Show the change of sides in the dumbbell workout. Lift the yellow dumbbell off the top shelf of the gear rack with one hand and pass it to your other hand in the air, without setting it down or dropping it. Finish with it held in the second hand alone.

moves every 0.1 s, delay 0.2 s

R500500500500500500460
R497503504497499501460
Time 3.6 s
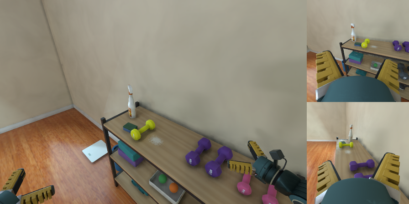C527 R581603345450507586582473550087e588528262 L408604319533507594593517466087e412524243

R492507510494498503460
R488512517490497505461
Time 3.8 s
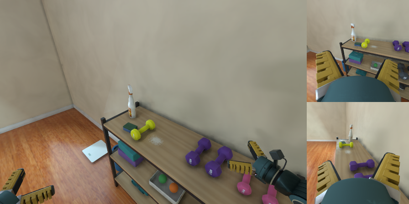C527 R581604346449508586582474551082e588528262 L408604319533507594593517466087e412524243

R485516522487497507500
R483517524485497507500
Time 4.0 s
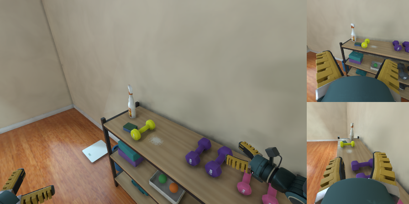C527 R579605348448510585582478553051e588529263 L408604319533507594593517466087e412524243

R482517524484496507500
R481518525483496508500
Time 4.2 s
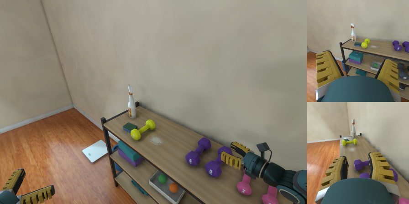C527 R574610354444518581581491558049e590531269 L408604319533507594593517466087e412524243

R479519527483497508500
R477518528483499507500
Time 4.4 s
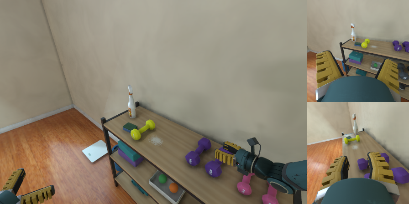C527 R572612358441523577580500561045e590532271 L408604319533507594593517466087e412524243

R475518529483500506500
R474518530483501506500
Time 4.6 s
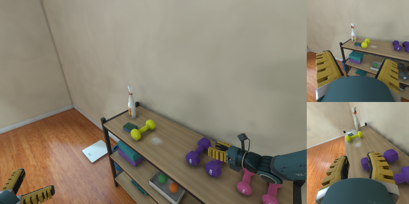C527 R567617364438528573578513561045e590535277 L408604319533507594593517466087e412524243

R473518530483503506500
R470518531483504506500
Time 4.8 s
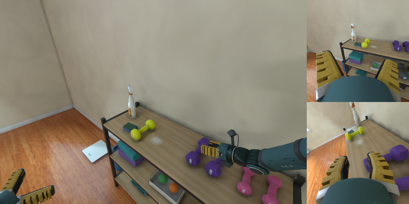C527 R560622372436536568577527558045e589539285 L408604319533507594593517466087e412524243

R469516531483505506500
R468515532484507505500
